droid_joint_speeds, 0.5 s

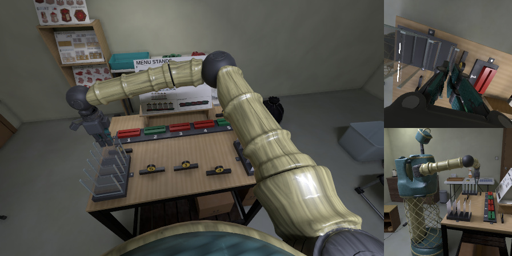R joints 99 10 78 91 99 80 -2, 701 183 129, 0 0 -100, 99 -15 0, 7. Torso joints 687. Base. Head -19 44. Camera 128 -27 673, 68 -23 -69, -32 -95 0

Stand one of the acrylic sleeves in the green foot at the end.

[0.10, 0.04, 0.07, 0.02, 0.10, 0.09, -0.03, 1.00, 0.000, 0.000, 0.000, 0.000, 0.00, 0.00]
